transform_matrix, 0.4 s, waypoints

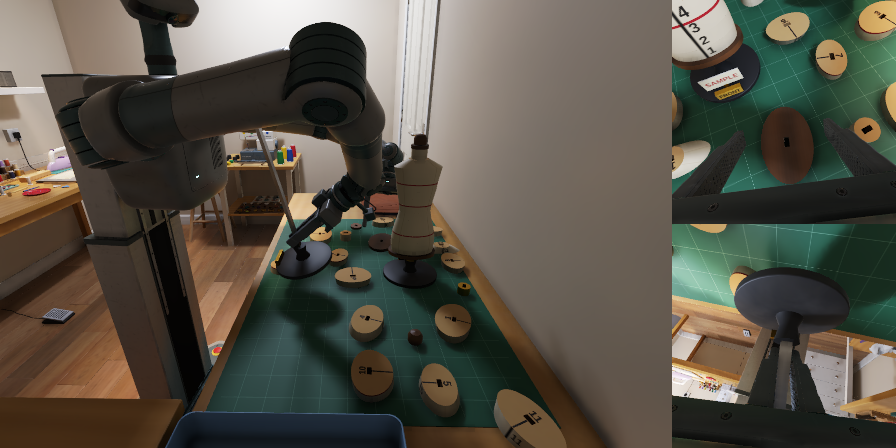R 346 -26 152, -72 10 -68, 0 -99 -15, 16. L 578 275 70, -10 -55 -83, -99 17 0, 112. Base. Camera 563 -780 528, -13 91 -40, 99 13 -2
right matrix: 0.692 0.001 -0.722 0.346 0.109 -0.989 0.103 -0.026 -0.714 -0.150 -0.684 0.152; gripper: 0.016
left matrix: -0.141 -0.985 -0.096 0.578 -0.817 0.171 -0.551 0.275 0.559 0.000 -0.829 0.070; gripper: 0.112
base: 0.000 0.000 0.000

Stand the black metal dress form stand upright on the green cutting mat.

right matrix: 0.592 -0.507 -0.627 0.366 -0.250 -0.855 0.455 -0.052 -0.766 -0.113 -0.632 0.160; gripper: 0.000
left matrix: -0.141 -0.985 -0.097 0.578 -0.817 0.171 -0.550 0.275 0.558 0.001 -0.830 0.070
